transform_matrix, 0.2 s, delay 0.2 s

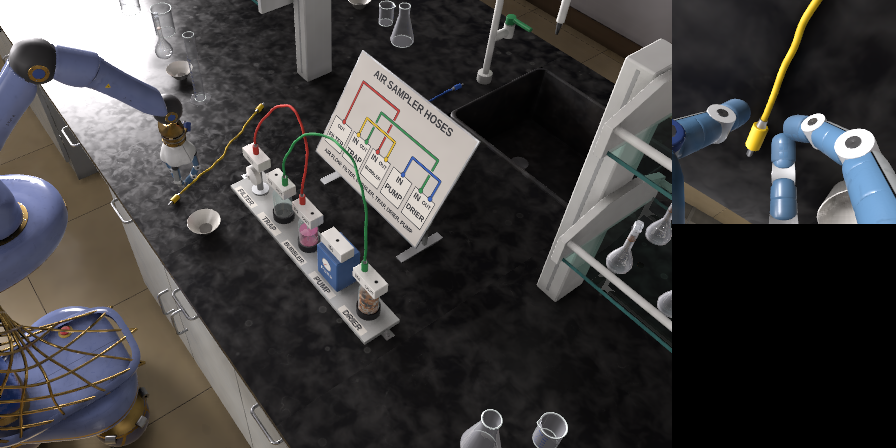R 527 -80 876, 1 3 -100, 30 -96 -2, 19, tips 0 -36 147, 8 4 147, -7 4 147. Base. Camera 124 -1348 2152, 38 53 -76, 81 -58 0
matrix: 0.955 0.295 0.012 0.527 0.295 -0.955 0.026 -0.080 0.019 -0.021 -1.000 0.876; gripper: 0.019; thumb: 0.000 -0.036 0.147; index: 0.008 0.004 0.147; middle: -0.007 0.004 0.147
base: 0.000 0.000 0.000

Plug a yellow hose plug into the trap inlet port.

matrix: 0.910 0.403 -0.096 0.498 0.409 -0.912 0.043 -0.095 -0.070 -0.079 -0.994 0.872; gripper: 0.018; thumb: 0.000 -0.035 0.147; index: 0.007 0.003 0.147
